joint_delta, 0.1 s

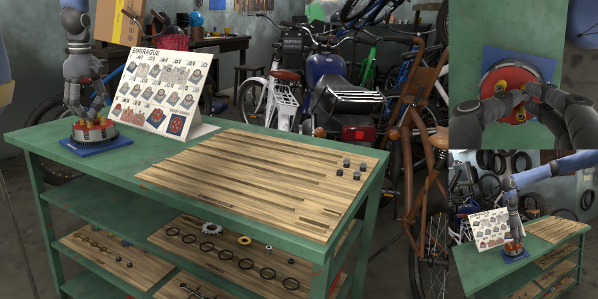R joints 82 8 -97 89 -81 -8 14, 717 143 111, 1 1 -100, -92 39 0, 3, tips 0 -13 176, 15 12 177, -15 12 177. Torso joints 790. Base. Camera -171 -511 403, 90 24 -37, 25 -97 0

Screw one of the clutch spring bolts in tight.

R486501517498483490747497t500503499i500499500m500500500 B500500500
